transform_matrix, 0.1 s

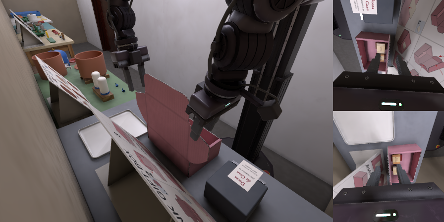R 622 -148 229, 0 24 -97, -100 0 0, 40. L 623 148 229, -1 -24 -97, 100 0 -1, 40. Base. Camera 877 341 510, -50 -64 -59, -78 62 -2
right matrix: -0.002 -1.000 0.004 0.622 -0.970 0.003 0.243 -0.148 -0.243 -0.003 -0.970 0.229; gripper: 0.040
left matrix: -0.002 1.000 -0.007 0.623 0.970 0.000 -0.245 0.148 -0.245 -0.007 -0.970 0.229; gripper: 0.040
base: 0.000 0.000 0.000

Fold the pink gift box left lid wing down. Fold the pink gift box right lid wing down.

right matrix: -0.003 -1.000 0.003 0.621 -0.970 0.003 0.242 -0.147 -0.242 -0.003 -0.970 0.230
left matrix: -0.002 1.000 -0.008 0.621 0.970 0.000 -0.243 0.149 -0.243 -0.008 -0.970 0.229
